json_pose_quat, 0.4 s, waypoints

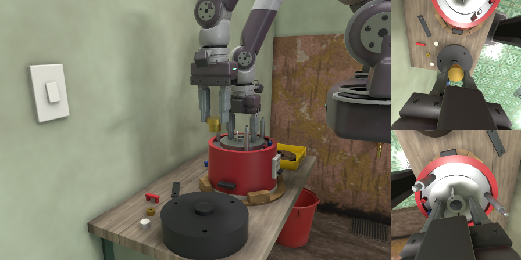R 380 9 158, 0 -1 -100, 100 0 0, 60. L 366 210 257, 0 0 -100, -100 -2 0, 36. Base. Camera 58 804 402, 50 -83 -25, -86 -51 -3
{"right": {"position": [0.380, 0.009, 0.158], "rotation": [0.001, 0.708, 0.706, -0.004], "gripper": 0.060}, "left": {"position": [0.366, 0.210, 0.257], "rotation": [0.001, 0.714, -0.701, 0.002], "gripper": 0.036}, "base": [0.000, 0.000, 0.000]}

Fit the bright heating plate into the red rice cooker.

{"right": {"position": [0.381, 0.008, 0.173]}, "left": {"position": [0.366, 0.209, 0.258], "rotation": [0.000, 0.714, -0.701, 0.002], "gripper": 0.000}}
